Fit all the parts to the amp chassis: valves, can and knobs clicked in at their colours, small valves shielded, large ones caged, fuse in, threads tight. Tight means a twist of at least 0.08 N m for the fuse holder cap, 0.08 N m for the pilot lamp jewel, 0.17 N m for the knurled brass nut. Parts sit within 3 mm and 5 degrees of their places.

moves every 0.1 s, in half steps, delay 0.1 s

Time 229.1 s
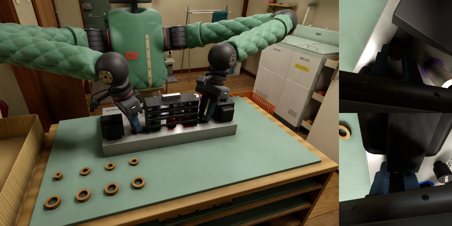C531 R473599391521597512452500588022e342530421 L531599406479597488452501588024e628533506

R498498499500590500500 L499496504498590499500e484522465
R499498502500590500500 L499496504499590497500
R497498501500576500510e518468503 L499496504500576500510
R499498502500512500507 L499496502500514500505
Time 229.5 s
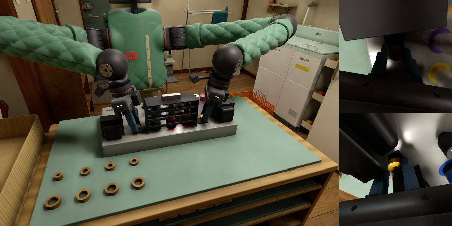C531 R474599391524597496518500598022e340522424 L531599406476597504517500598024e626536501

R499498502500448500500 L499496502498450499500e505498509
R500498504500418500500 L499498502498418499500e508486518
R501498503500412500500 L499496502500412500500
R499498502500410500500 L497498501499412502500e501484509
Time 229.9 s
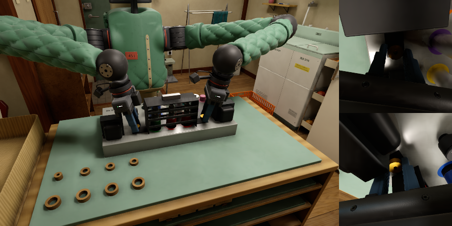C531 R474599391524597501497500600022e340524424 L531599407476597498496501600029e627535503

R499498504500410500500 L500496500499412502500
R499496504500410500500e533532477 L500496500500412500500e494478500
R499498504500422500485 L499498502500422500485
R499498502500486500500 L499498504500486500500
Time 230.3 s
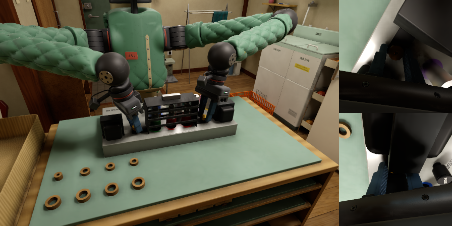C531 R473599391518597516435500576029e343531420 L531599406482597484435501576029e628530506

R500498500500554500500e494492504 L499498502500552500500e497520486
R500498500500584500500 L499498502500582500500
R498498499500588500500e488476513 L497498501500590500500e493528474
R500498500500588500500 L499498502500588500500
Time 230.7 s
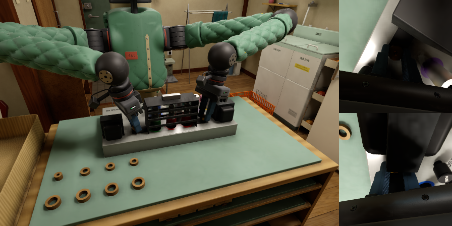C531 R473599391521597511452500588022e342529421 L531599406479597488452501588023e628532506

R500498500500588500500 L499498504500588500500
R499498502500588500500e510466508 L499498504498588499500e483522461
R499498502500576500510 L499498504498576499510
R499498502500516500507 L499498504500514500507
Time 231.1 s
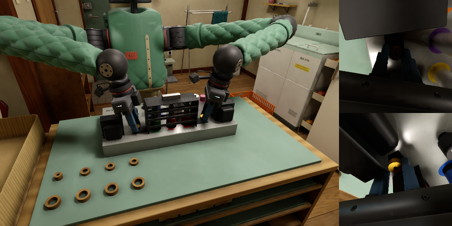C531 R473599391524597496517500599022e340521424 L531599406476597504517501599023e626537501

R499496502500448500500 L499498502500448500500e503494508
R499496504500418500500 L500496500498418499500
R499496504500414500500e512540481 L497494501498414499500e505484515
R499498504500410500500 L497496501500410500500
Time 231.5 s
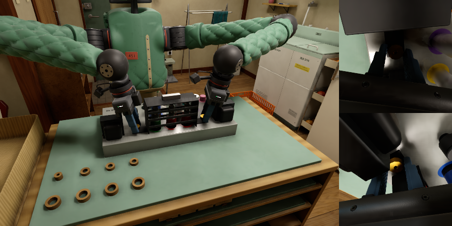C531 R474599391524597501497500600029e340524423 L531599407476597498496501600030e627535503

R499498504501412498500 L500496500500412500500e500480506
R499498502501412498500 L500498500499414502500
R499498502500422500484e534524479 L499496502499424502484e491478496
R499498502500486500500 L499498502500486500500
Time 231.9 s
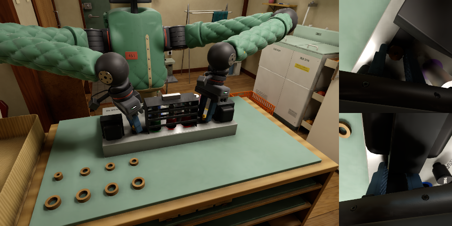C531 R473599391519597516435500576029e343531420 L531599406482597483435501576030e628530506

R497496501500554500500 L499496502501552498500
R498496499499584502500e487480510 L499498504500582500500e499532482
R498496499500590500500 L499498504500588500500
R498496499498592499500e496470511 L500498504501590498500e489528470
